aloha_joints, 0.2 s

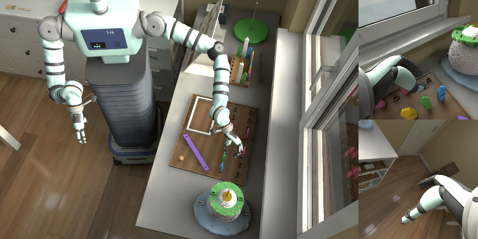R joints 33 12 -23 119 58 -139 89, 457 -100 238, 0 0 -100, 100 0 0, 81, tips 13 -10 103, 18 89 104, 3 90 105. L joints 35 74 -50 77 47 -49 128, 551 556 146, 46 -18 -87, -37 -93 0, 26, tips 13 -19 105, 17 -58 105, 4 -59 105. Torso joints 312. Base. Camera 1124 333 1405, -52 -1 -85, 4 100 -3
[0.605, 1.288, -0.868, 1.340, 0.826, -0.852, 2.238, 0.33, 0.013, -0.019, 0.105, 0.017, -0.058, 0.105, 0.004, -0.059, 0.105, 0.583, 0.217, -0.408, 2.081, 1.010, -2.427, 1.546, 1.00, 0.013, -0.010, 0.103, 0.018, 0.089, 0.104, 0.003, 0.090, 0.105, 0.312, 0.000, 0.000, 0.000]

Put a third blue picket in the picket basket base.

[0.656, 1.174, -0.858, 1.298, 0.790, -0.981, 2.326, 0.33, 0.012, -0.019, 0.104, 0.017, -0.058, 0.105, 0.003, -0.059, 0.105, 0.582, 0.216, -0.408, 2.082, 1.010, -2.430, 1.547, 1.00, 0.013, -0.010, 0.103, 0.018, 0.089, 0.104, 0.003, 0.090, 0.105, 0.312, 0.000, 0.000, 0.000]
